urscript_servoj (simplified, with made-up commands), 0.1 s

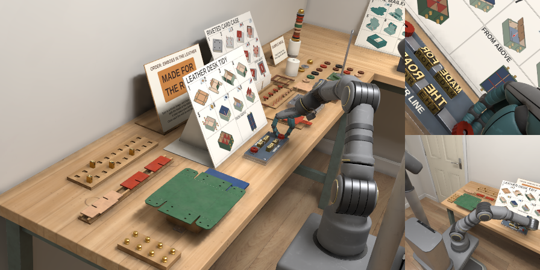R joints 66 32 8 85 37 52 -85, 394 -377 33, 0 0 -100, 100 8 0, 14, tips 8 24 103, 18 52 104, 3 50 105. Torso joints 404. Base. Camera -92 1316 887, 37 -81 -46, -87 -47 12
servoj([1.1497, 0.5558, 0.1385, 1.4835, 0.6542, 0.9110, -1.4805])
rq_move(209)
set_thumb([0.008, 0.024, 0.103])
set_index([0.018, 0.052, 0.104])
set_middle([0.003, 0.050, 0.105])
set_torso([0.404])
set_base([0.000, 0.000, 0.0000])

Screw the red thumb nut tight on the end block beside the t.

servoj([1.1130, 0.4848, 0.1088, 1.5888, 0.6770, 0.7707, -1.3459])
rq_move(255)
set_thumb([0.019, 0.045, 0.095])
set_index([0.017, 0.042, 0.100])
set_middle([0.004, 0.041, 0.101])
